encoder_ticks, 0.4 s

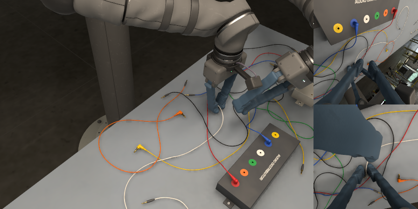R joints 88 -12 -106 65 121 -88 83, 503 171 13, 1 1 -100, 32 -95 -1, 8. L joints 59 41 -54 72 143 -108 62, 574 189 79, -18 -68 -71, 12 -73 67, 14. Camera 923 -159 594, -62 23 -75, 36 93 0
3051,1913,839,2784,3419,1043,2997,8,2725,2513,1433,2871,3674,820,2758,14

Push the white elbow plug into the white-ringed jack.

3049,1912,839,2782,3417,1045,2996,0,2725,2512,1433,2870,3674,820,2758,14
